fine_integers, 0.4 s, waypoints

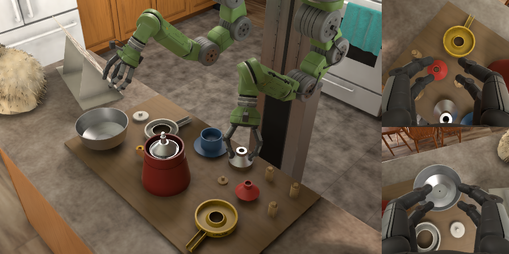R 584 -285 250, 62 -18 -76, -27 -96 0, 45, tips 18 -30 147, 18 31 147, -18 31 146, -18 -30 147. L 491 253 187, 45 32 -84, 58 -81 0, 42, tips 18 29 147, 18 -28 147, -18 -29 146, -18 28 147. Base. Camera 1249 840 1057, -53 -57 -63, -72 69 -1
58415,-28455,25006,28350,-3879,10360,4468,1849,-3014,14650,1842,3055,14676,-1842,3059,14639,-1842,-3048,14658,49085,25306,18673,-27205,-8713,-8127,4174,1847,2927,14686,1842,-2847,14662,-1842,-2866,14627,-1842,2814,14682,0,0,0

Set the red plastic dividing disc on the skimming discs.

58437,-28474,24985,28345,-3883,10356,4413,1849,-3011,14654,1842,3051,14693,-1842,3047,14712,-1842,-3082,14712,48056,28196,13795,-26668,-8691,-8903,4230,1847,2844,14651,1842,-2898,14671,-1842,-2930,14613,-1842,2865,14692,3,6,2
